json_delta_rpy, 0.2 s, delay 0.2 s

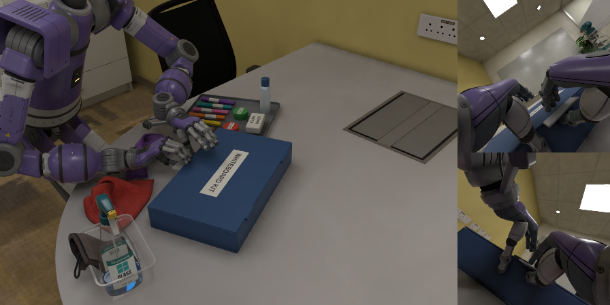R 464 -143 74, 89 14 -44, 43 7 90, 15, tips 16 31 124, 21 62 125, 4 61 125, -12 62 121. L 499 -110 87, 60 -39 -70, -59 38 -71, 96, tips 15 12 123, 21 -104 125, 4 -106 125, -12 -107 122. Base. Camera 966 -1146 847, -28 78 -56, 95 32 -4

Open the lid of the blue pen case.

{"right": {"grip": 0.00, "thumb": {"thumb_x": 0.8, "thumb_y": 1.5, "thumb_z": 0.2}, "index": {"index_x": 0.0, "index_y": -3.4, "index_z": 0.1}, "middle": {"middle_x": 0.0, "middle_y": -2.9, "middle_z": 0.1}, "ring": {"ring_x": 0.0, "ring_y": -3.5, "ring_z": 0.0}}}
